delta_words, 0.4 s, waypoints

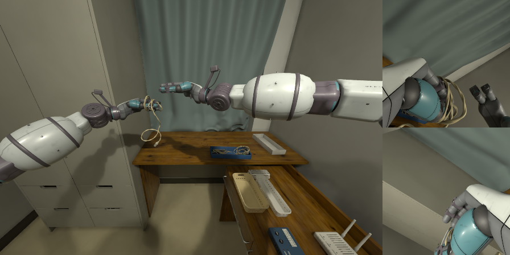R -118 60 577, -99 -1 -14, -14 0 99, 50, tips 21 22 153, 30 93 154, 6 93 154. L -171 142 612, 100 0 -8, -8 0 -100, 0, tips 21 -54 153, 31 -66 156, 6 -56 151. Base. Head 0 23. Camera 770, 0 39 92, 100 0 0

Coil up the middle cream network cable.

R right 60 down 124 near 10 ccw 7 close 1t500500500i500500500m500500500 L right 2 up 1 tipaway 0 open 1t503473488i498524489m501504498 B500500500 E500499
